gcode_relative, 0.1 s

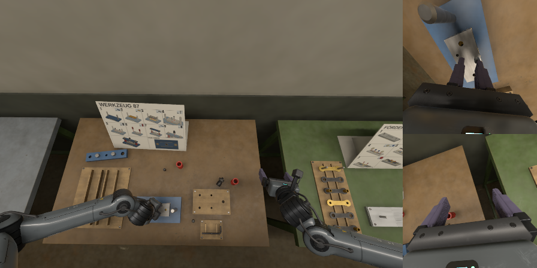R 311 -302 235, 62 -10 -78, -15 -99 0, 94. L 171 218 73, 0 0 -100, 85 -53 0, 25. Base. Head 0 69. Camera 216 0 951, 36 0 -93, 0 -100 0

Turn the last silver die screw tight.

T2 G91 G1 X1.0 Y0.1 Z0.6 A0.0 B0.1 C10.0 S25.3
